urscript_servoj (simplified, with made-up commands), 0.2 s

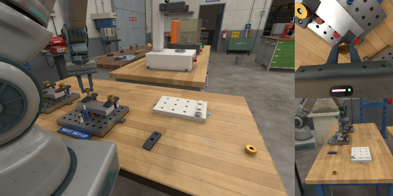R joints 23 34 47 121 -39 41 -164, 471 109 108, 1 0 -100, -54 84 0, 26. Torso joints 542. Base. Camera -71 -238 342, 89 13 -44, 13 -99 -3
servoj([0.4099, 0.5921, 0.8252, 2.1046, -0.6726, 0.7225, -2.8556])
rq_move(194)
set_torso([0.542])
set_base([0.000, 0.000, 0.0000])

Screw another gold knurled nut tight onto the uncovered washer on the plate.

servoj([0.4246, 0.6186, 0.8446, 2.1103, -0.7211, 0.7217, -2.8154])
rq_move(255)
set_base([0.000, 0.000, -0.0002])
